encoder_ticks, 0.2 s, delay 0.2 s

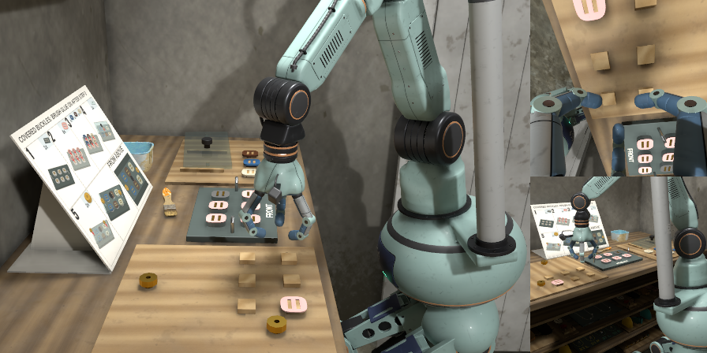R joints -40 10 114 -10 49 84, 309 261 79, -1 -2 -100, 80 -61 0, 49, tips 0 -33 133, 28 16 133, -28 16 133. Torso joints 150. Base. Camera 361 1170 539, -3 -93 -36, -100 2 3
1591,2163,3343,1931,2602,3002,49,0,-33,133,28,16,133,-28,16,133,150,0,0,2048

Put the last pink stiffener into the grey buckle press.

1478,2253,3225,1925,2642,3177,49,0,-33,133,28,16,133,-28,16,133,150,0,0,2048
